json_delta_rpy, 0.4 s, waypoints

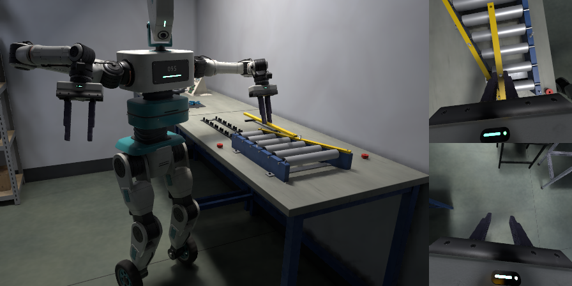R 346 -526 217, 31 -29 -91, -57 -82 7, 52. L 455 306 139, 32 -12 -94, -37 -93 -1, 18. Base. Camera 1301 -924 523, -66 68 -32, 72 70 1

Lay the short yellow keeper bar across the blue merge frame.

{"right": {"position": {"x": 0.1, "y": 0.0, "z": 0.2}, "rotation": {"roll": 0.1, "pitch": 0.0, "yaw": 0.0}}, "left": {"position": {"x": 56.8, "y": -133.8, "z": -12.1}, "rotation": {"roll": -0.3, "pitch": -0.2, "yaw": -0.1}, "grip": 0.07}}
